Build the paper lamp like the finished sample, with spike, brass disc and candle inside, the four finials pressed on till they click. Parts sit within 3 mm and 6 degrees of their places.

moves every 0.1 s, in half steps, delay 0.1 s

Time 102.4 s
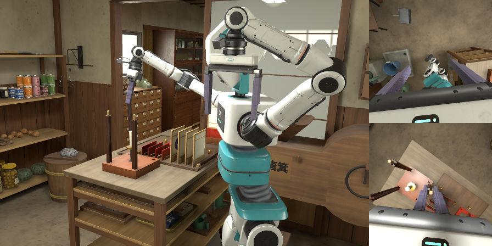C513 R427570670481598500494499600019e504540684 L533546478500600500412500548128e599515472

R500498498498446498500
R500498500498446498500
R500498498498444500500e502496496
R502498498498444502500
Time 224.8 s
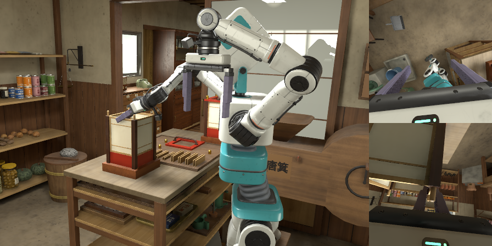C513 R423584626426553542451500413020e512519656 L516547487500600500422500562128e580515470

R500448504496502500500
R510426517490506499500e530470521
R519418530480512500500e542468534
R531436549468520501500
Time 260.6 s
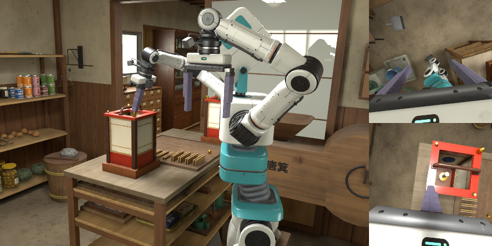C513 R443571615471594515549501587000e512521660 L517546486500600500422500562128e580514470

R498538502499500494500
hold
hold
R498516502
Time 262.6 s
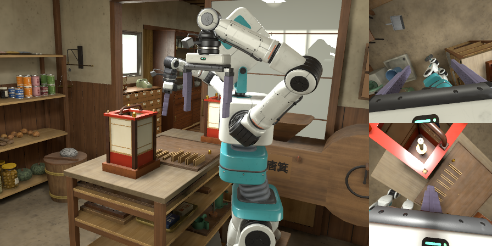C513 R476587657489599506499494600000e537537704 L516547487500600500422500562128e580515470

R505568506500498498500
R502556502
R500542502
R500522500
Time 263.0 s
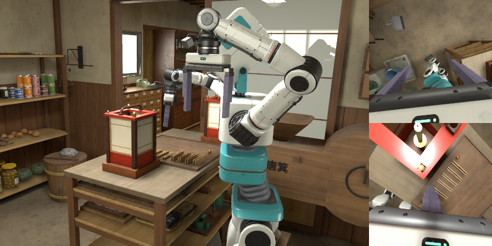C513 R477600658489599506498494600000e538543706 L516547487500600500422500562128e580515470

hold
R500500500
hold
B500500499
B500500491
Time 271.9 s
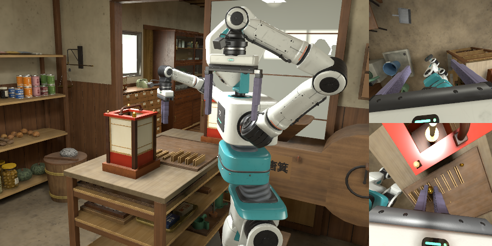C513 R475595664500600500461500592017e531550709 L534547477500600500412500547128e600515473

hold
R500500500
hold
R500500500500502500500
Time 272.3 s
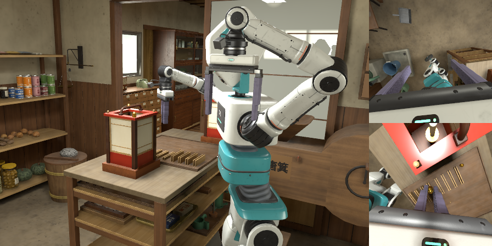C513 R476595665500600500461500592017e532550709 L534547478500600500412500547128e600515473

R500500500
hold
hold
R500484500
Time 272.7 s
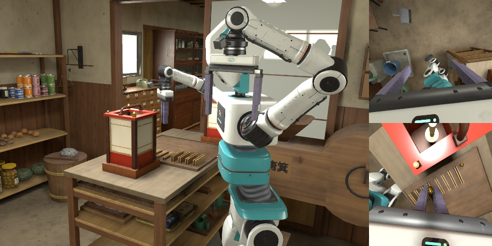C513 R476595665500600500462500593017e532550709 L534547478500600500412500547128e600515473

R500464498
R498444496500502500500
R491430493500506500500
R484422482500514500500e475450472
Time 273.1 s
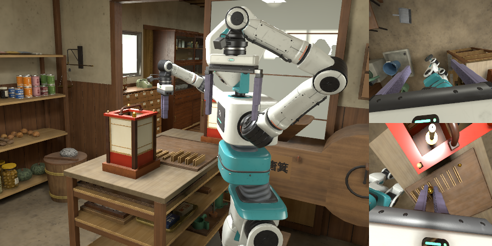C513 R475584664500600500464500593017e529546707 L534547478500600500412500547128e600515473

R475420470500522500500e476428460
R468434461502528500500e477422452
R463450458500530500500e479432452
R464466462500528502500e480450458
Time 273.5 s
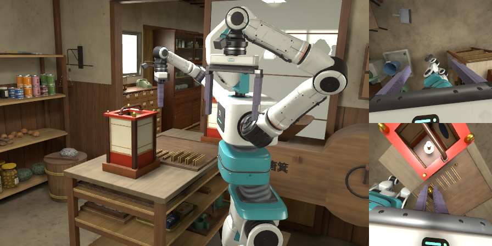C513 R468569656501600500483500598017e524531697 L534547478500600500412500547128e600515473

R468480467500526502500
R477504476500520500500
R484524484500512500500
R491528491
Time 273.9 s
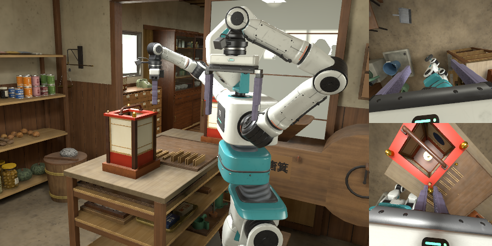C513 R463569650501600500498500600017e520527692 L534547478500600500412500547128e600515472

R498524498
R500514500
R500506500
hold
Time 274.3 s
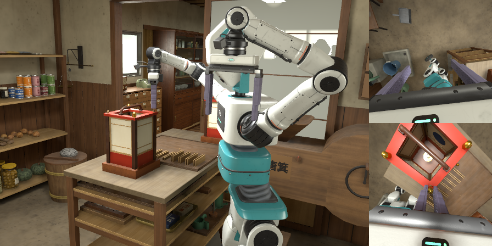C513 R463572650500600500498500600017e519529693 L534546478500600500412500547128e600515472

hold
hold
R500500500498502500500
R500504500
R500508500
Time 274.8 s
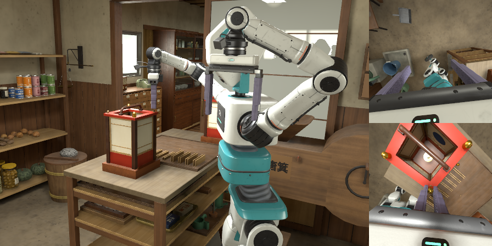C513 R463573650500600500499500600017e520529693 L534547478500600500412500547128e600515472

R500508500
R500510500
R500510500
R500510500
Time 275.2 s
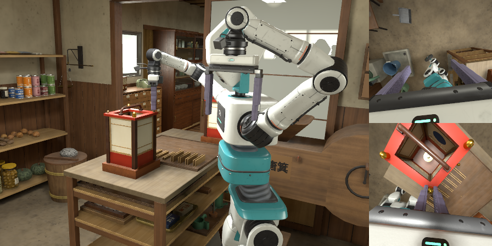C513 R463575650500600499499501600017e520530694 L534547478500600500412500547128e600515472

R500508500
R500506500
hold
hold
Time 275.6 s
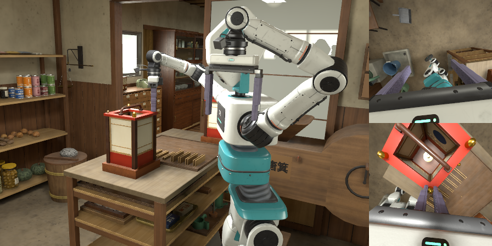C513 R463576650500600500499500600017e520531694 L534547478500600500412500547128e600515472

hold
R500498500500500500510
hold
R500500500
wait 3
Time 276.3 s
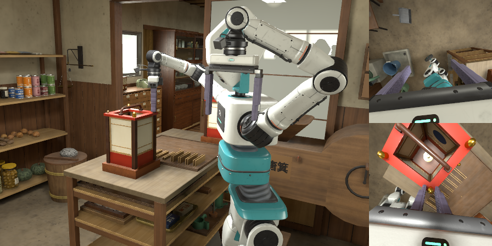C513 R463576650500600500499500600027e520531694 L534547478500600500412500547128e600515472

R500492500
R500478500
R500470500
R500472500e503484492
R500482500
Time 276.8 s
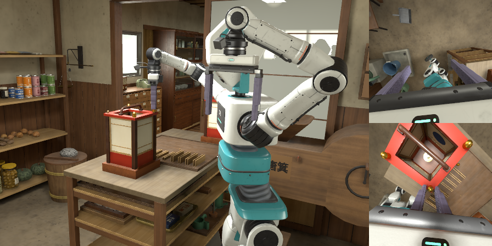C513 R462572650500600499499501600027e520528693 L534547478500600500412500547128e600514472

hold
hold
R500500500502500500473
hold
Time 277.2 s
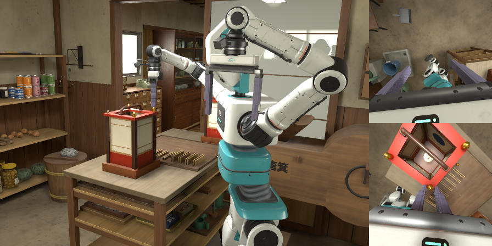C513 R462570650500600500499500600027e520527692 L534547478500600500412500547128e600514472

hold
hold
hold
hold
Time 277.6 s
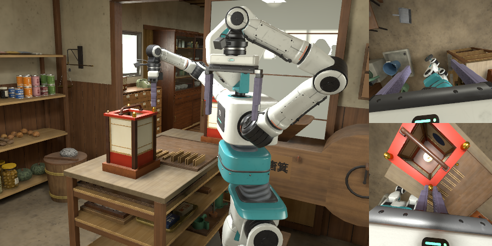C513 R463570650500600500499500600000e520527692 L534547478500600500412500547128e600514472

R500502500
R500508500
R500512502
R500514502
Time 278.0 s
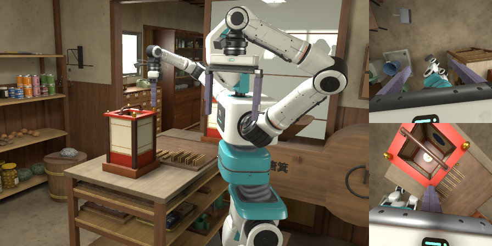C513 R463571650500600500499500600000e520528692 L534547478500600500412500547128e600514472

R500520500500500500500
R500526502
R498530502
hold
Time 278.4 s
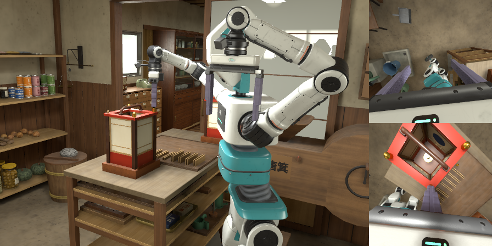C513 R463571650498600500499500600000e520528693 L534547477500600500412500547128e600514472

hold
hold
R498512504
R498494504
R497472506
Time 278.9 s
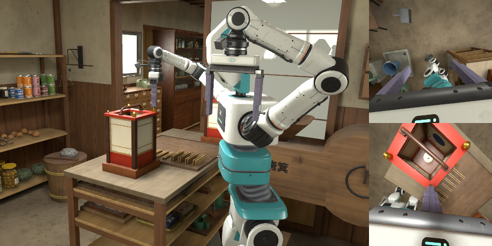C513 R463571650500600500499500600000e520528692 L534547478500600500412500547128e600515472

R493458513498500502500
R481476534499500508500
R464508562499500514500e518514522
R456536579500498516500e522526534
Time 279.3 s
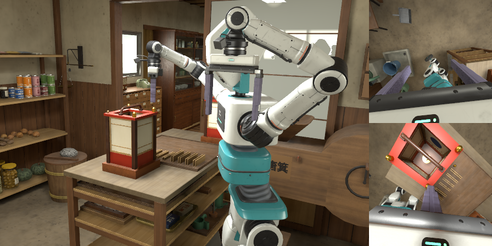C513 R459566656496600500499500600000e521528694 L534547477500600500412500547128e600515472

R454548581502498516500e520536536
R456554579502500516500e518540534
R456556577500500516500e519542532
R456556577500500516500e519540530
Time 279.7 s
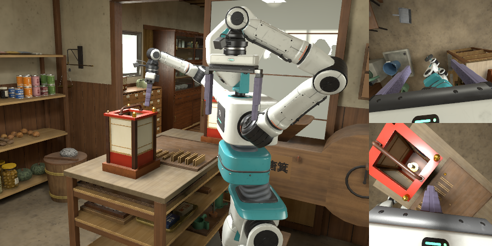C513 R449576673485599499498500600000e526537701 L534547478500600500412500547128e600515473

R457560575502500516532
R461566570502500516500
R464572562499500514500
R471582549499500510500
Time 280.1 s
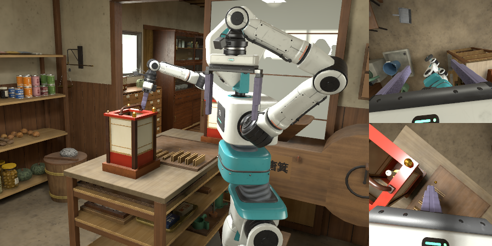C513 R440590689474596499498500600000e529546707 L534546478500600500412500547128e600514472

R480592536501500508500
R490598519e513530513
R497600506e511524509
R500598500e505522506
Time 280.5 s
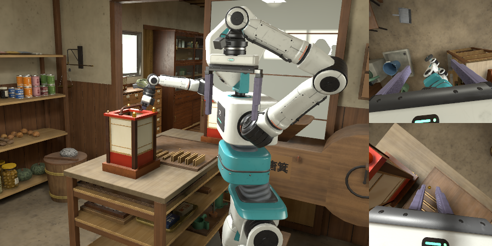C513 R437611696469595499498500600032e531553709 L534546478500600500412500547128e600515472

R500592500
R500580500
R500568500
R500552500
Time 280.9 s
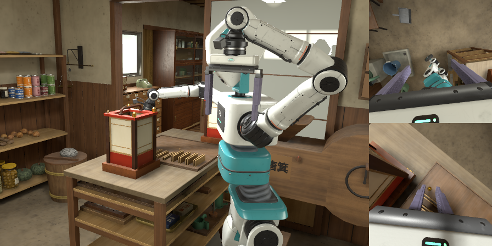C513 R437630696469595499498500600032e530557710 L534546478500600500412500547128e600515473

R500540500
R500522500
hold
hold
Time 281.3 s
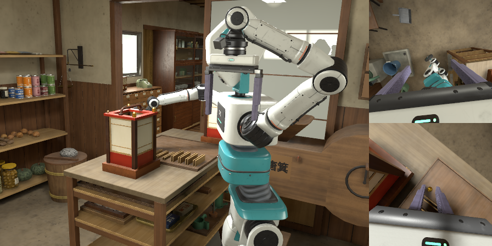C513 R437637696469595499498500600032e530559710 L534547478500600500412500547128e600515473

hold
hold
R500516500
R500532498
R500540500
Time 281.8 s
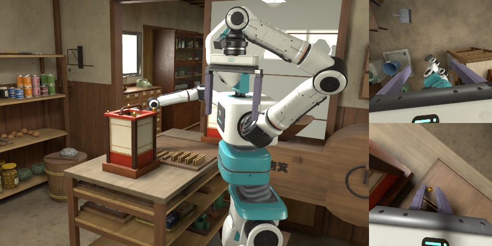C513 R437640695469595499498500600032e529560710 L534547478500600500412500547128e600515473

R498538500
R500530500
R500520500
R500512500
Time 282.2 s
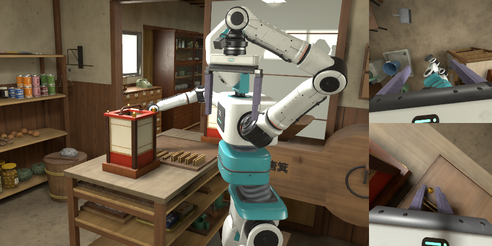C513 R437647696469595499498500600032e528561709 L534547478500600500412500547128e600515473

hold
hold
R500500500500500500468
hold
hold
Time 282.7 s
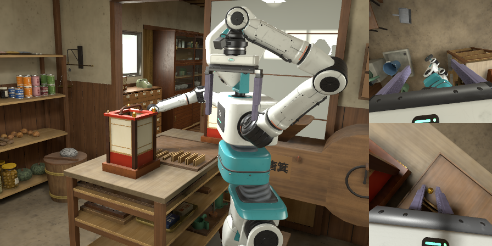C513 R436648696469595499498500600024e528561709 L534547478500600500412500547128e600515473

hold
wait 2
R500496500
R500480500
R500460500
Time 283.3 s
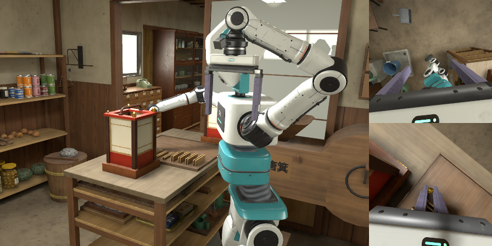C513 R437647696469595499498500600017e528561709 L534547478500600500412500547128e600515473

R500436498
R500418500
R498404500
R496398498
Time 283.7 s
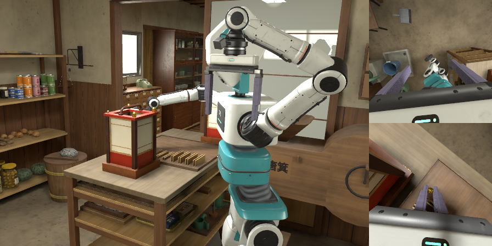C513 R436632696469595499498500600017e531558710 L534547478500600500412500547128e600515473

R487396495502500500500
R477398490
R466404485502502500500e461458474
R456408480502502502500e456452466
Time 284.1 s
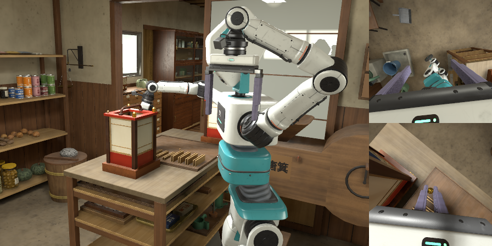C513 R433609694469595500498500600017e526551707 L534547478500600500412500547128e600515473

R449414475504502502500
R444418468504502502500
R441424458504502502500
R441430450502502502500
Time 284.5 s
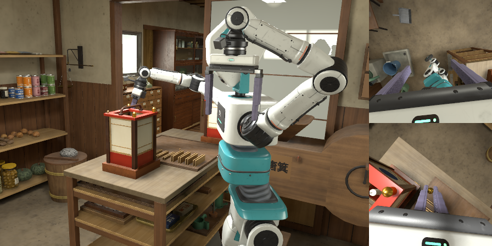C513 R422590688469595502499497600017e514542695 L534546478500600500412500547128e600515473

R444436441502502502500
R449438435502502502500
R458438428
R466438421
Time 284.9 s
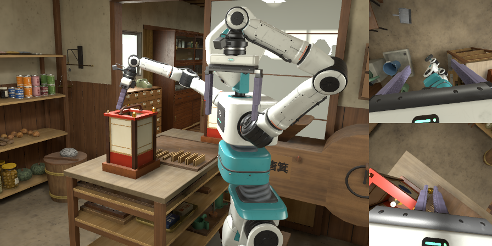C513 R410576674468595504501496600017e501535678 L534547478500600500412500547128e600515473

R475442416498500502500e469470417
R485448411e476472420
R495454408498498500500e482476423
R500468405496498498500
